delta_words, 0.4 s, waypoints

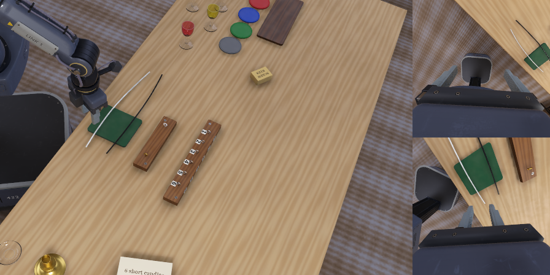R -201 1111 810, -1 100 0, 67 0 -74, 36. L -192 973 1198, 0 100 0, 18 0 -98, 110. Camera 2036, 9 82 56, 99 -11 0

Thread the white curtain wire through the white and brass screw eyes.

R right 4 down 75 away 28 ccw 26 L right 0 tipaway 0
